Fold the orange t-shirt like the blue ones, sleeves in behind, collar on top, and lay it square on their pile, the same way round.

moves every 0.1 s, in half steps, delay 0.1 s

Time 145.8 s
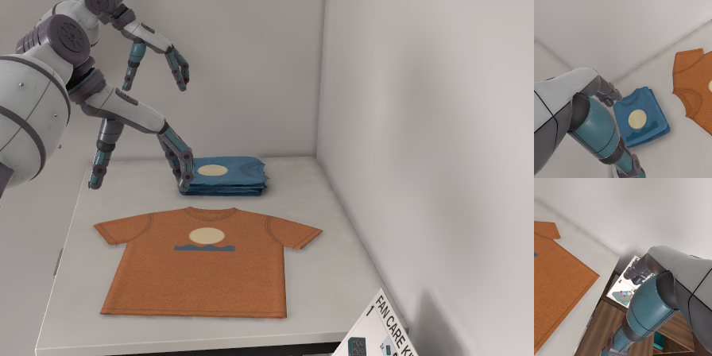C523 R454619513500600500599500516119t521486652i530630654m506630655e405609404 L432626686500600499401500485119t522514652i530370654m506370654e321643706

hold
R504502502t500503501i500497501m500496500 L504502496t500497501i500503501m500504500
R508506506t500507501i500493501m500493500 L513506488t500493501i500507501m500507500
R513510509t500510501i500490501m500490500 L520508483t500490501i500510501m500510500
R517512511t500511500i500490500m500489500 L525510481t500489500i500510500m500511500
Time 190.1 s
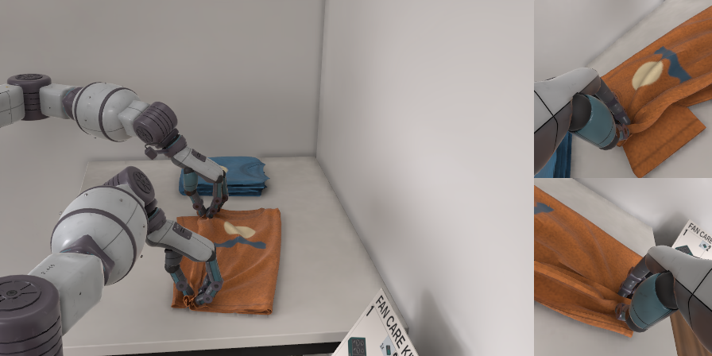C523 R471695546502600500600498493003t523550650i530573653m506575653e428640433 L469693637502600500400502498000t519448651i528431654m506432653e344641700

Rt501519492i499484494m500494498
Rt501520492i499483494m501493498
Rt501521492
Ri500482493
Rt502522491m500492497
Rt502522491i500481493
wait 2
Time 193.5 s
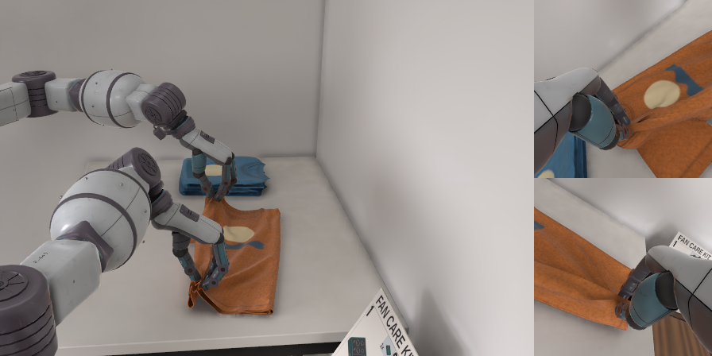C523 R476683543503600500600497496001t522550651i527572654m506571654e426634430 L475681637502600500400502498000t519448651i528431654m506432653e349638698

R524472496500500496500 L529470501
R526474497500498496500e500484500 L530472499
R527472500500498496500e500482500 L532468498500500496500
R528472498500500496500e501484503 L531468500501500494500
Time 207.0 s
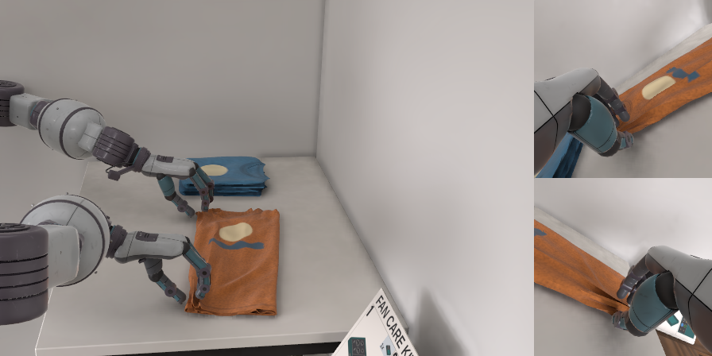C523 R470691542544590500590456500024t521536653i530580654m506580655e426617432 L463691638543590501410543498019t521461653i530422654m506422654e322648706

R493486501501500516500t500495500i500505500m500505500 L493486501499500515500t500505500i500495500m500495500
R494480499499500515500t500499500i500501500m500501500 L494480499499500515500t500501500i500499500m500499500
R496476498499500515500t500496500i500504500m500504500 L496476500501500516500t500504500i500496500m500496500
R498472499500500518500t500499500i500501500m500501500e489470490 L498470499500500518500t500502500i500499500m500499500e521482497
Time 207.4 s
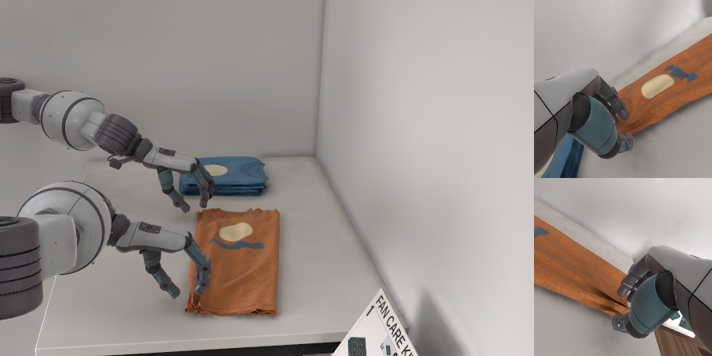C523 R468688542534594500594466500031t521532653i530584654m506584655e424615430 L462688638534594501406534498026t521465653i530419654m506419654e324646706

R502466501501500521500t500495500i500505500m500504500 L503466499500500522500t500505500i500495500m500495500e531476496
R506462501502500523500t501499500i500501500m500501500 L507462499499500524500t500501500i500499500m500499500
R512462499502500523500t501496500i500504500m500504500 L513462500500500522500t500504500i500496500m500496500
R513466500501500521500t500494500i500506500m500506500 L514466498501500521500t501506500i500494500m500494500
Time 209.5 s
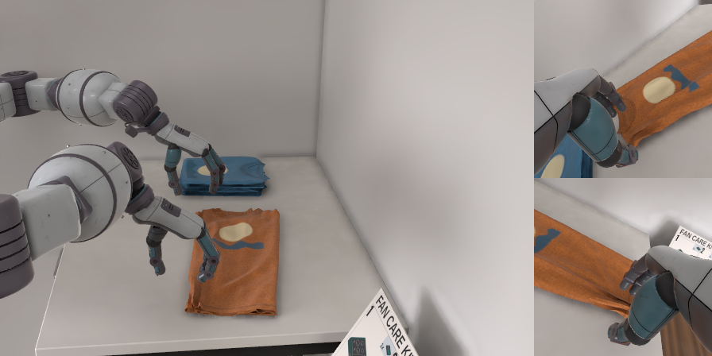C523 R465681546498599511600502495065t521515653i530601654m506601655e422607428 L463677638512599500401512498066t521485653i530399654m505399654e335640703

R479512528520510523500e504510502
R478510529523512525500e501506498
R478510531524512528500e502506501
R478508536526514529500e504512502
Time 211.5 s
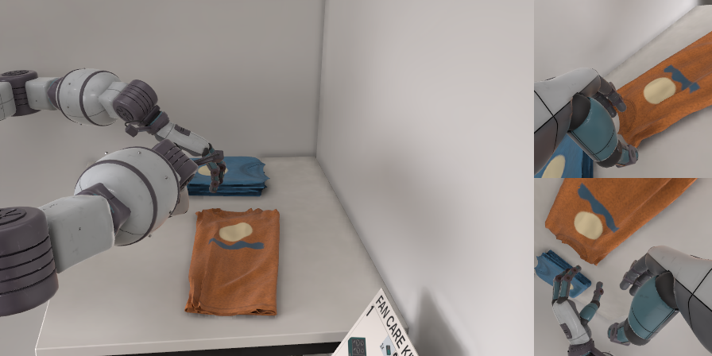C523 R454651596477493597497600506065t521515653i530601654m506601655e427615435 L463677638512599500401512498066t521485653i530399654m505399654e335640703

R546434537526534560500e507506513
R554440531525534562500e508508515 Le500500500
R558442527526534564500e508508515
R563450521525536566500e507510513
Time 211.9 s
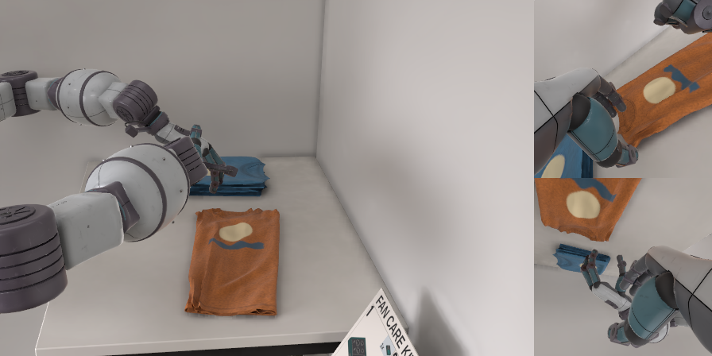C523 R465637604509473596458587528065t521515653i530601654m506601655e428615438 L463677638512599500401512498066t521485653i530399654m505399654e335640703

R568456516524534568500e509508518
R572466512522534567500e509510518
R572474507521534569500e508512515
R572480503521532569500e508512515
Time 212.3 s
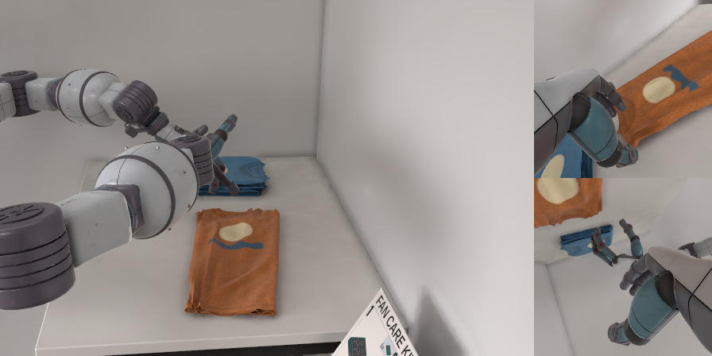C523 R481628607546473585433553553065t521515653i530601654m506601655e430617442 L463677638512599500401512498066t521485653i530399654m505399654e335640703

R571490502520530571500e507506517
R569496501519530570500e507508517
R560498501519530570500e507508517
R554506500518528572500
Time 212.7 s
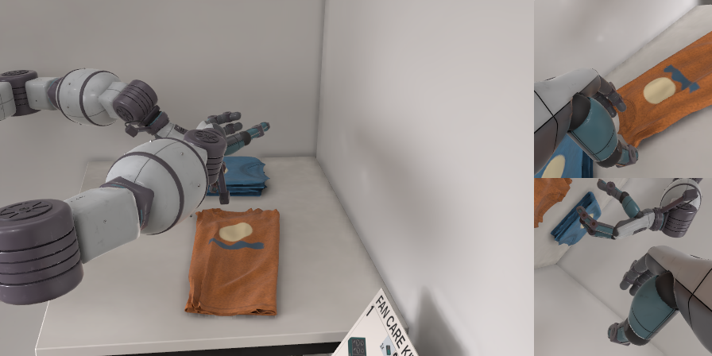C523 R497627607572494569431509572065t521515653i530601654m506601655e431617446 L463677638512599500401512498066t521485653i530399654m505399654e335639703

R546506503518526572500
R538502508519524570500
R533500510516524566500
R533494510511526564500e508500529
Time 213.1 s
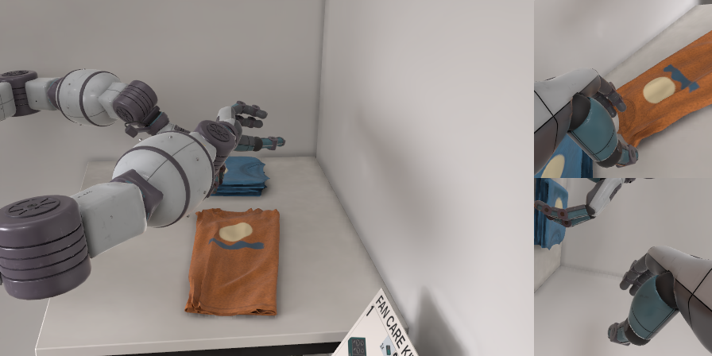C523 R506629607578526556452468582065t521515653i530601654m506601655e433618450 L463677638512599500401512498066t521485653i530399654m505399654e335640703

R533494505503530560500e507496530
R537500494495532554500e507498530
R537500480488530546500e504492527
R534512468483526538500e504496522
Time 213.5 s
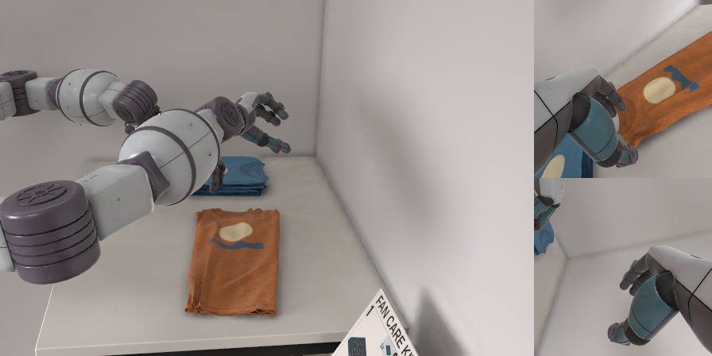C523 R513630607572557540486455588065t521515653i530601654m506601655e434616457 L463677638512599500401512498066t521485653i530399654m505399654e335640703

R531518462478522534500e503488521
R523534458474520534500e504490524
R515534456472516533500
R503544459473510536500
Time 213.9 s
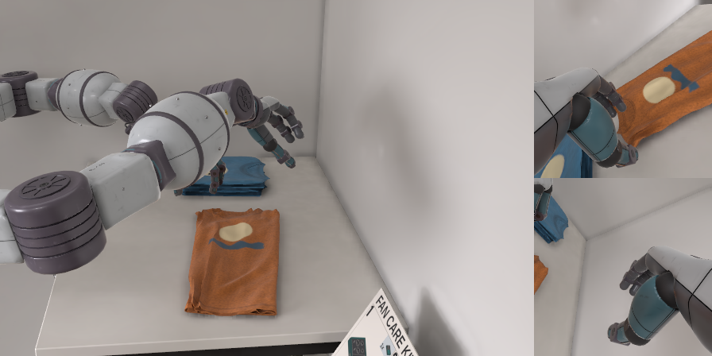C523 R519636598558579519510470595065t521515653i530601654m506601655e435614461 L463677638512599500401512498066t521485653i530399654m505399654e335640703

R493548465476502535500e502486523
R487548473479498532500e500484522 Le500498500
R483542480483496529500e498482521 L500500500
R480540486488494528500e501488521
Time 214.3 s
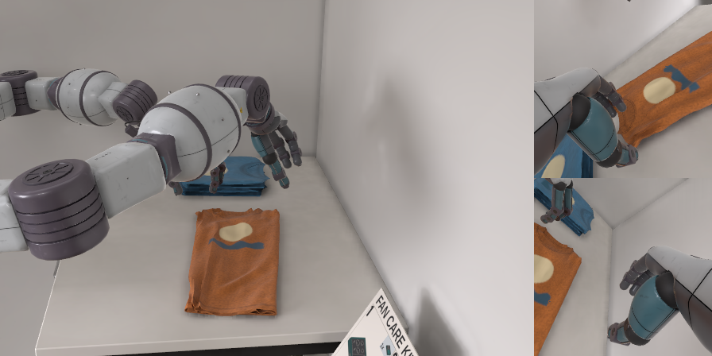C523 R516646590539592504516489598065t521515653i530601654m506601655e435611466 L463677638512599500401512498066t521485653i530399654m505399654e335639703

R483530489492494525500e501488521
R485528490493494523500e501492521
R483526494494492521500e500496518
R487518495497492519500e499490515
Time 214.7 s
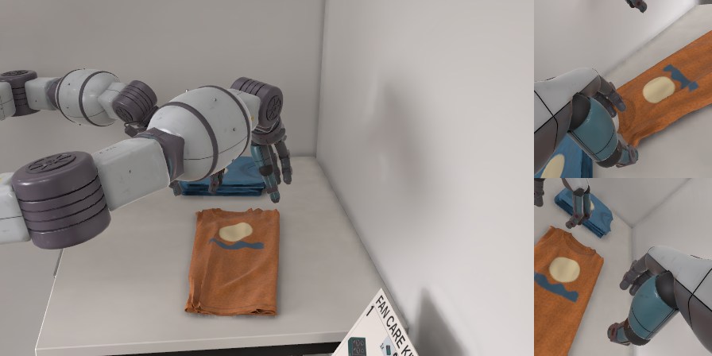C523 R512653588522598499512498599065t521515653i530601654m506601655e435610469 L463677638512599500401512498066t521485653i530399654m505399654e335640703

R487514495498494517500e500494513
R487510495499494515500e502496514
R488510496500494513500e501496512
R490508497499494511500e499492511
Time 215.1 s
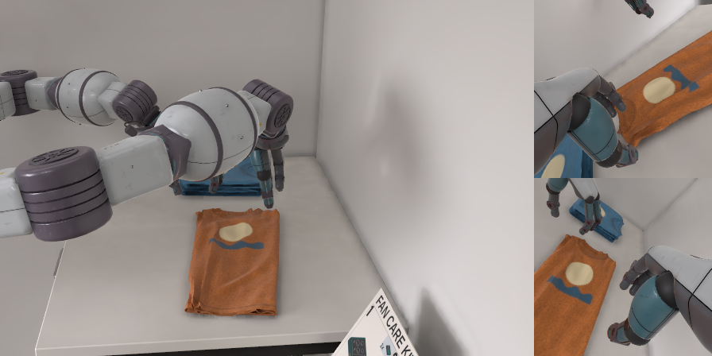C523 R508656587511599499507500600065t521515653i530601654m506601655e435608472 L463677638512599500401512498066t521485653i530399654m505399654e335639703

R492504498499494511500e497494510
R491502500500496509500e500498509
R493500501501496507500e499498506
R494502499501498507500
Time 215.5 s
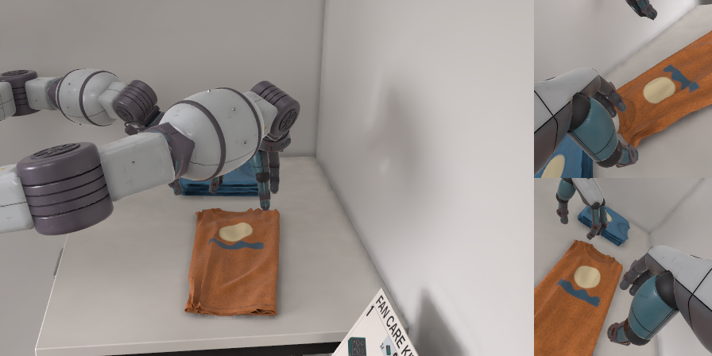C523 R506657587504600499504501600065t521515653i530601654m506601655e435607474 L463677638512599500401512498066t521485653i530399654m505399654e335639703

R496500498502498505500e500494504
R498502499500498504500
R498500499
hold
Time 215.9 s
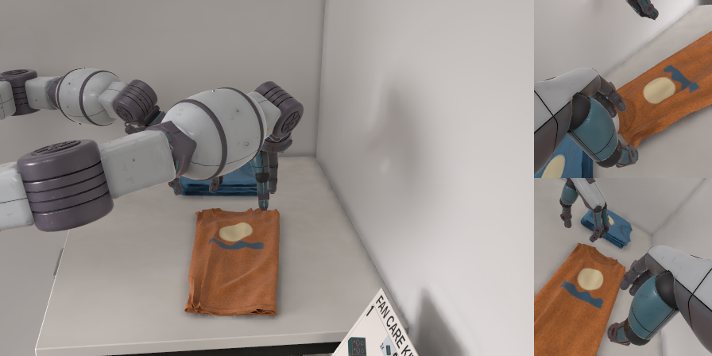C523 R505657586500600500502500600065t521515653i530601654m506601655e435606475 L463677638512599500401512498066t521485653i530399654m505399654e335639703

hold
hold
hold
Rt500499500i500501500m500501500 L500498496500502500500t500501500i500499500m500499500
R501502503t500497500i500503500m500503500 L502498492500506500500t500503500i500497500m500497500
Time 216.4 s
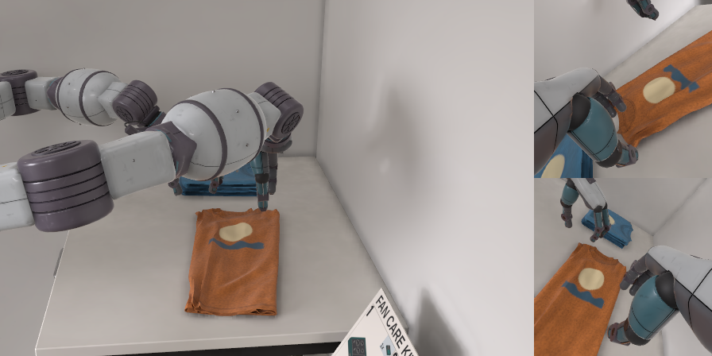C523 R505657586500600500502500600065t521515653i530601654m506601655e435607475 L463677638512599500401512498066t521485653i530399654m505398654e335639703

L504498488500508500500
R501504503 L504500488502508501500
R502504501 L503498486502510501500
R501506503t500499500 L502498483500512500500
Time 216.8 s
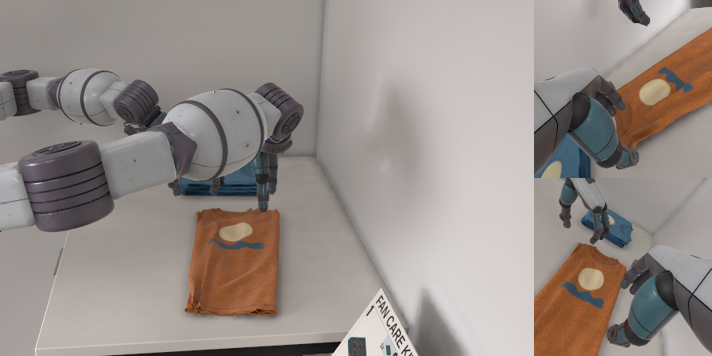C523 R505658587500600500502500600071t521513653i530604654m506604655e435607476 L464677636512599500401512504071t521488653i530396654m505396654e336639703

R501506503 L503496481499514502500
R503506504502498501500 L504498479499514502500
R503506504 L505496476502516501500
R503508504 L507498472502518501500
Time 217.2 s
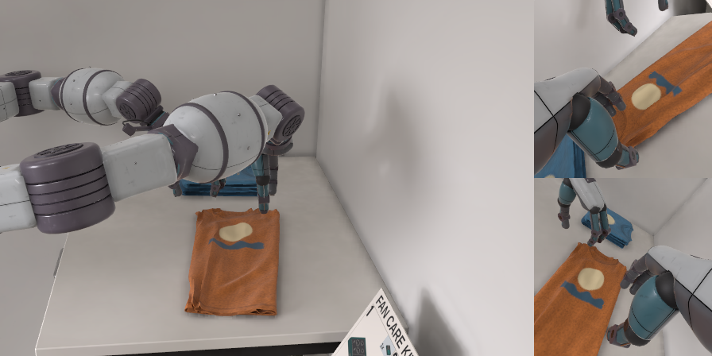C523 R506659587500600500501500600071t521512653i530604654m506604655e436608476 L464676631511599499402511513071t521488653i530396654m505396654e338639702

R502510505 L506496470502522501500
R502512505 L505498469499524502500
R502514505 L505498467499526502500
R502514505 L507498463501528503500
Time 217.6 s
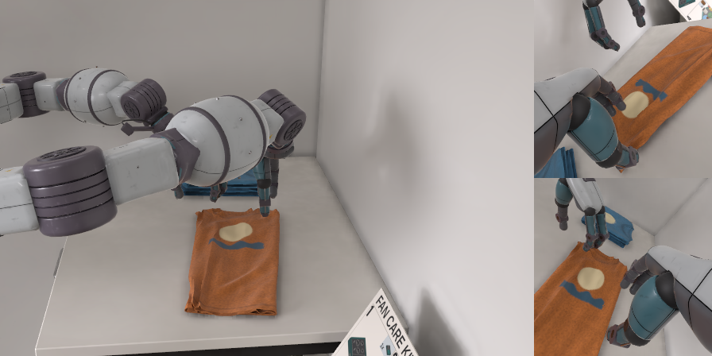C523 R506661588500600500501500600071t521512653i530604654m506604655e436609478 L465676625510599498405510529072t521488653i530396654m505396654e342640701

R502514505 L508498462502532501500
R504516506501498498500 L509500460502534501500
R504518504e502504505 L508502462501534503500
R504520506 L509502460501534503500
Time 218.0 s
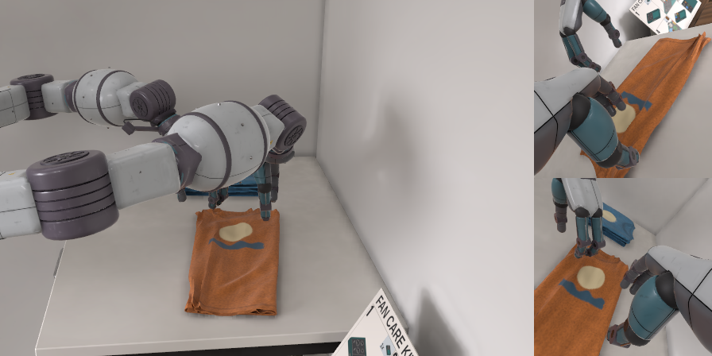C523 R506665590500600501500499600071t521512653i530604654m506604655e436611479 L467675617509600498414509550072t521488653i530396654m505396654e348641699

R503520504 L509504460501536503500
R502524505 L507506459501538503500
R503524504 L508508462501538503500e539504481
R502524505502498501500 L507508463503538504500
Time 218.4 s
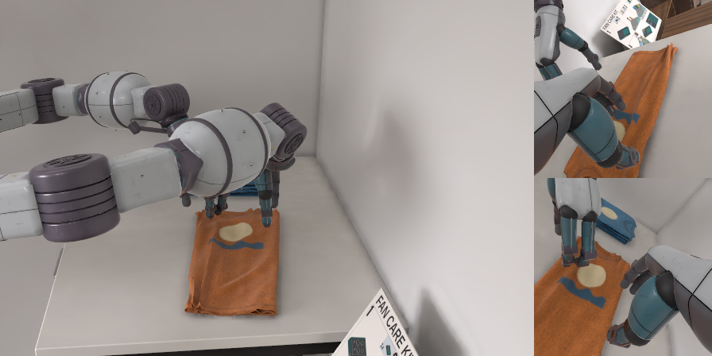C523 R507669591500600501500499600071t521512653i530604654m506604655e437613480 L469676608506600497430507571072t521488653i530396654m505396654e356642695

R501524503 L507510468503536504500
R503522504 L507508468501536503500
R501524503e504508506 L505512471501534503500
R500524504e502504505 L506512474501534503500
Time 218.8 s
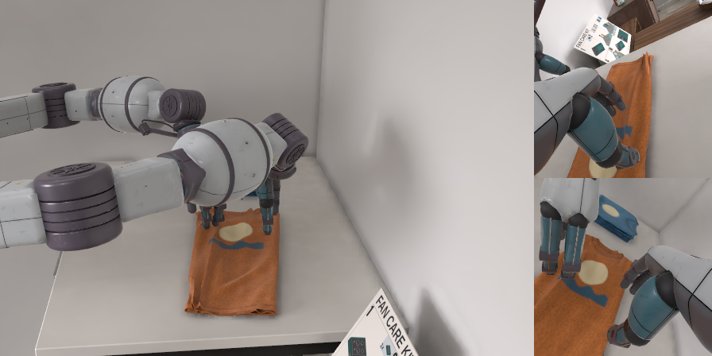C523 R507674591500600501499499600071t521512653i530604654m506604655e437617480 L470678602504600497451505587072t521488653i530396654m505396654e365644690

R501522503 L505514478502532501500
R501522503500498500500 L505514478502530501500
R501520503 L505510480503526504500
R499518502 L505510482503524504500
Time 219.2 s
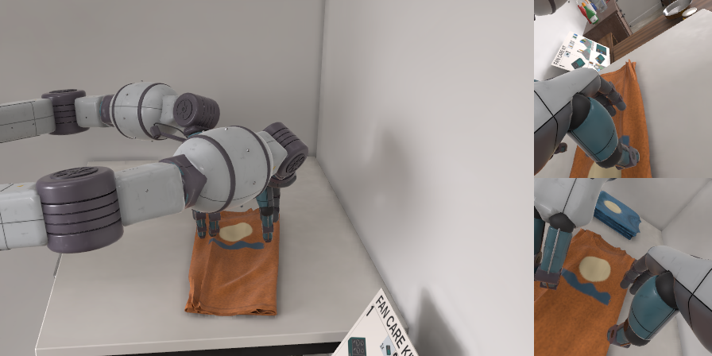C523 R508678592500600501498499600071t521512653i530604654m506604655e438619481 L471681597502600497472503596072t521488653i530396654m505396654e372646685

R500518500 L505512487502522501500e526500480
R500516500 L504512488502520501500
R499514502 L503508490
R501514503 L502508492500506500500
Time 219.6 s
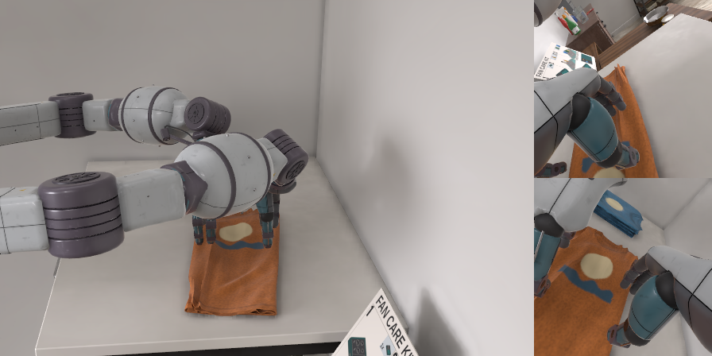C523 R507682592500600501498499600071t521512653i530604654m506604655e438621481 L472683594501600498487502599072t521488653i530396654m505396654e378647681

R502512501 L501508494
R500510500 L501508494
R500506500 L501506494
R500506500 L501506494
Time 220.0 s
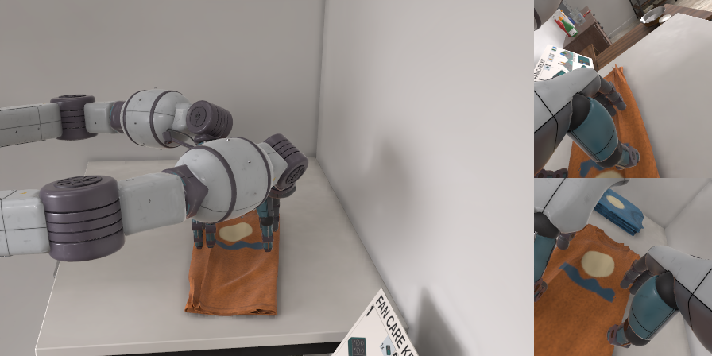C523 R507684592500600501498499600071t521512653i530604654m506604655e438622481 L472685593501600498488502599072t521488653i530396654m505396654e379648680

R500506500 L500506496
R500506500
R500504500 L501502498
hold
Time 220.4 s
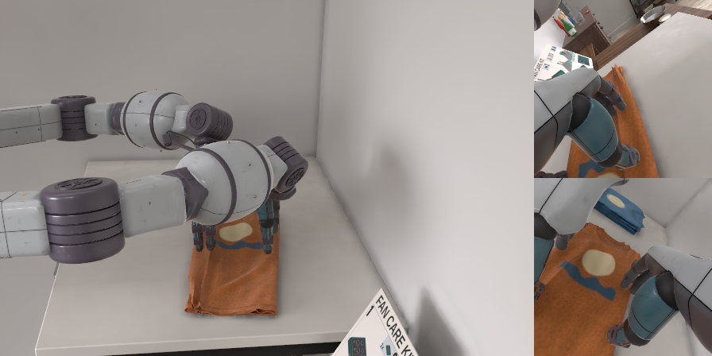C523 R508686592500600501498499600071t521512653i530604654m506604655e438623481 L472686592501600498488502599072t521488653i530396654m505396654e380648679

hold
hold
R500502500 L500502500
R500504500 L500504500
R500508500 L500508500
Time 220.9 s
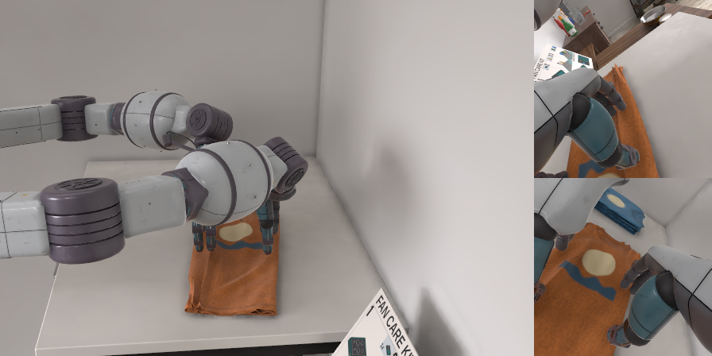C523 R508686592500600501498499600071t521512653i530604654m506604655e438623481 L472686592501600498488502599072t521488653i530396654m505396654e380649679

R498510499 L500510500
R498514499 L500514500
R497516501 L500516500502500501500
R499520502e498504499 L501518498
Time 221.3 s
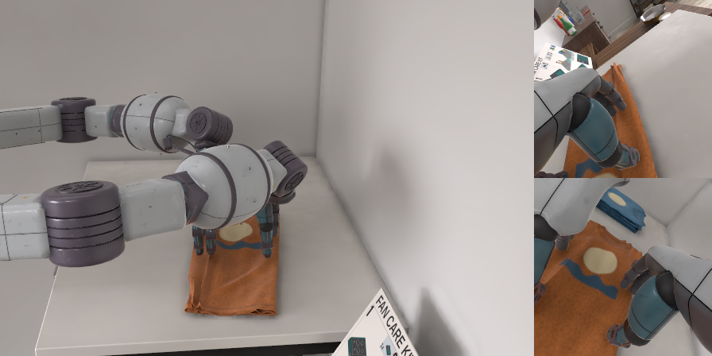C523 R507688592500600501498499600071t521512653i530604654m506604655e438624481 L472688592501600498488502599072t521488653i530396654m505396654e379650679

R500520500e500504500 L501520498
R500518500e499508497 L498520499
R498518499e501510498 L498520499
R498514499e501506498 L500514500
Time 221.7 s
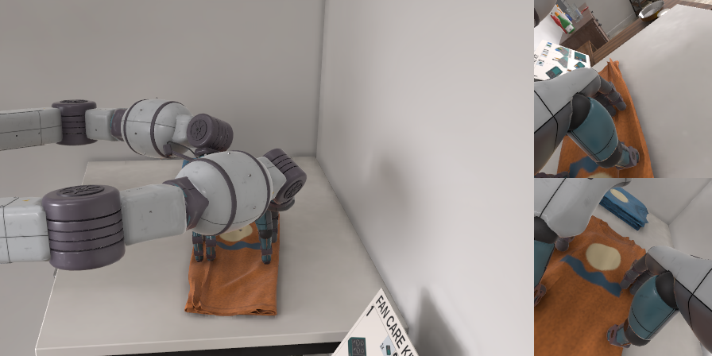C523 R507692592500600501498499600071t521512653i530604654m506604655e439626481 L472692592500600499488501599072t521488653i530396654m505396654e380651679

R498512499e499502497 L501512498
R500510500 L500508500
R500506500 L500506500
hold
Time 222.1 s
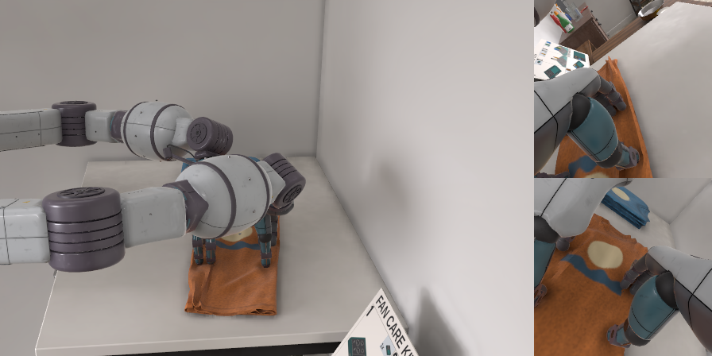C523 R507694592500600502498498600071t521512653i530604654m506604655e439627481 L472694591500600499488501599072t521488653i530396654m505396654e379652679

Li499500500m501500500
Rt501500500m500501500
hold
Rt501502500i500498500m500498500 Lt500498500i500502500m500501500
R502504501t501504500i500497500m500498500 Lt500496500
R502506501t501510500i500493500m500497500 L500508500t501490500i500506500m500503500
Rt501518498i500489499m500494499 Lt501481498i500512499m500506499
R500506500t502526496i500484498m500490498 Lt502472496i500518498m500510499
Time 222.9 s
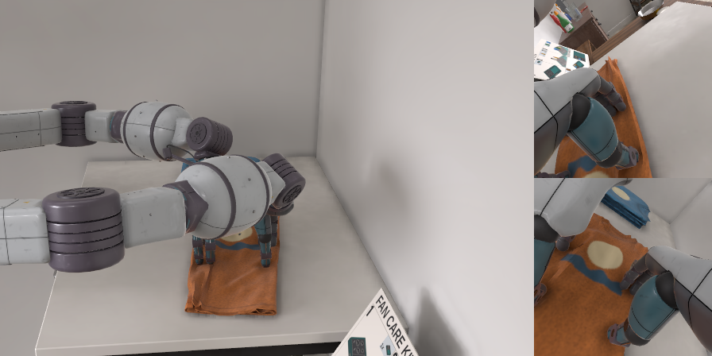C523 R507694592500600501498499600066t521515653i530601654m506603655e439627481 L472694591501600499488501599068t521486653i530398654m506397654e379652679

Rt502522496i500485498m500490498 Lt502473495i500518498m500511499
Rt501510499i500491500m500492500 L502506501t501484497m500510499
Rt500501501m500495501 Lt500496500i500505500m500506500
Rt499494502i500502501m500499501 Lt499506502i500499501m500501501
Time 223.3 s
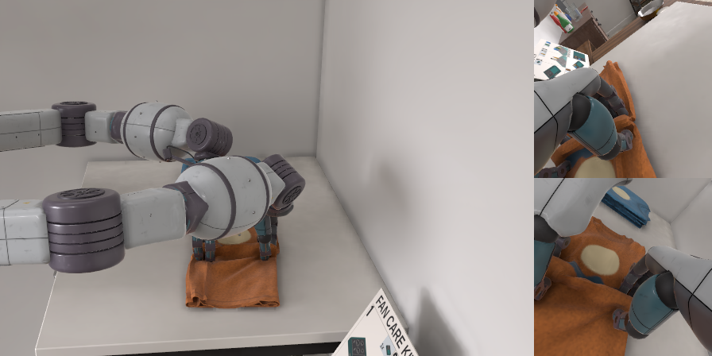C523 R507695592500600501498499600028t523539650i530584653m506591653e439627481 L472694591500600499488501599024t523457649i530417653m506409653e379652679

Rt499487502i500507501m500503501 Lt499515504i500492502m500496502
Rt499484502i500511501m500505501 Lt499520503i500488501m500494501
Rt499485502i500510501m500505501 Lt499518502i500487501m500494501
Rt499488502i500508501m500504501 Lt500515501i500489501m500495501
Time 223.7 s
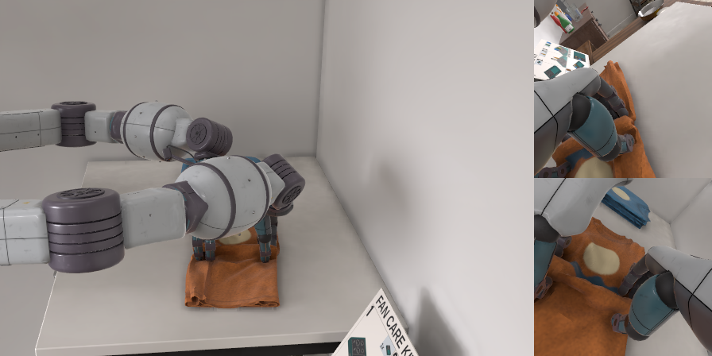C523 R507695592500600502498498600041t522529652i530589654m506592654e439627481 L472694591501600499488501599038t522469652i530412654m506409654e379652679

Rt499491501i500505501m500503501 Lt500511501m500496501
Ri500504500 Li501495501
Rt501500500i500499500m500499500 Lt500499500i501500500m500500501
Rt501506499i500497499 Lt500495500i500501500
